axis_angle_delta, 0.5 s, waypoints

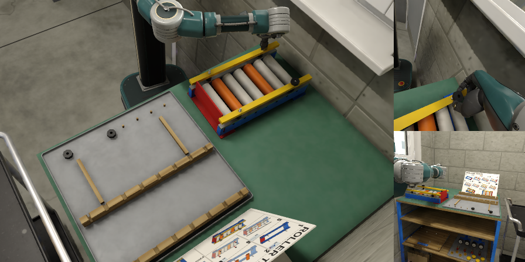R 436 257 127, -2 0 -100, -76 65 2, 12, tips 14 29 124, 15 66 125, 6 45 62, -10 43 56, -22 42 51. Base. Camera 1144 -377 1013, -45 25 -86, 41 91 5

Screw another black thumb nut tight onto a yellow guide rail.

position: -0.1 0.0 -1.1; rotation: 0.05 -0.94 0.34 0.1; gripper: 0.0; thumb: 0.2 1.4 -0.3; index: 0.2 -1.4 -0.4; middle: 0.0 0.0 0.0; ring: 0.0 0.0 0.0; little: 0.0 0.0 0.0
base: 0.0 0.0 0.0
